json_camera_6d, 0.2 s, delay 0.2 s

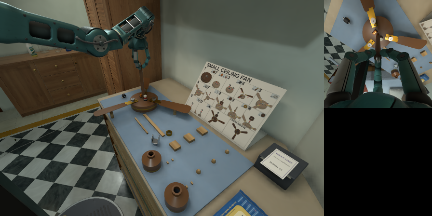R -117 -228 833, 2 81 58, 71 40 -58, 13, tips 0 -15 151, 12 7 151, -13 8 151. Base. Camera 566, -2 -81 -58
{"arm": {"position": [-0.117, -0.228, 0.833], "rotation": [0.705, -0.424, 0.569, 0.709, 0.395, -0.584], "gripper": 0.013, "thumb": [0.000, -0.015, 0.151], "index": [0.012, 0.007, 0.151], "middle": [-0.013, 0.008, 0.151]}, "base": [0.000, 0.000, 0.000]}

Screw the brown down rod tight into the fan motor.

{"arm": {"position": [-0.117, -0.228, 0.833], "rotation": [0.998, -0.050, 0.035, 0.057, 0.578, -0.814], "gripper": 0.000, "thumb": [0.000, 0.006, 0.140], "index": [-0.014, -0.008, 0.132], "middle": [0.014, -0.008, 0.132]}, "base": [0.000, 0.000, 0.000]}
